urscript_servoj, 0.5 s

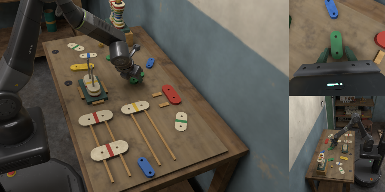R joints -11 38 92 33 25 126, 600 103 32, 41 32 -86, 61 -79 0, 55. Torso joints 372. Camera 250 -843 823, 29 69 -67, 93 -36 4
servoj([-0.1924, 0.6641, 1.6076, 0.5780, 0.4399, 2.2025])
rq_move(128)
set_torso([0.372])

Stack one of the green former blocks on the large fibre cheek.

servoj([-0.1910, 0.6347, 1.6090, 0.5602, 0.4718, 2.2089])
rq_move(200)
